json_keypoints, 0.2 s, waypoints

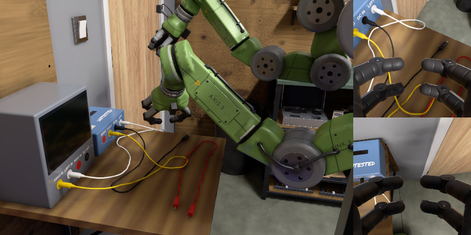R 572 -314 1118, 60 -7 -79, -12 -99 0, 19, tips 18 -18 131, 18 18 131, -18 18 130, -18 -18 130. L 479 -42 991, 28 -60 -75, -91 -42 0, 19, tips 18 18 130, 18 -17 131, -18 -18 130, -18 18 131. Base. Camera 288 749 1324, 18 -91 -38, -98 -20 1
{"right": {"points": [499.6, -306.0, 1212.9, 574.3, -295.0, 1117.6, 569.5, -333.9, 1117.4], "thumb": [18.0, -17.7, 131.0], "index": [18.4, 17.6, 130.6], "middle": [-18.4, 18.0, 130.3], "ring": [-18.4, -17.8, 130.5]}, "left": {"points": [446.1, 29.1, 1081.5, 461.2, -50.6, 990.9, 496.9, -34.1, 990.9], "thumb": [18.4, 17.8, 130.3], "index": [18.4, -17.5, 130.9], "middle": [-18.4, -18.0, 130.4], "ring": [-18.4, 17.9, 130.8]}, "base": [0.0, 0.0, 0.000]}

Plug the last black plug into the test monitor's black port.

{"right": {"points": [503.2, -323.8, 1225.5, 577.5, -314.0, 1129.8, 572.1, -353.0, 1129.7], "thumb": [18.0, -17.6, 131.0], "index": [18.4, 17.8, 130.7], "middle": [-18.4, 18.5, 130.6], "ring": [-18.4, -18.5, 130.6]}, "left": {"points": [446.6, -15.7, 1052.4, 444.9, -101.4, 966.2, 483.4, -92.8, 965.9], "thumb": [18.4, 18.0, 131.2], "index": [18.4, -17.6, 130.9], "middle": [-18.4, -18.1, 130.4], "ring": [-18.4, 18.0, 130.4]}, "base": [0.1, 0.0, 0.000]}
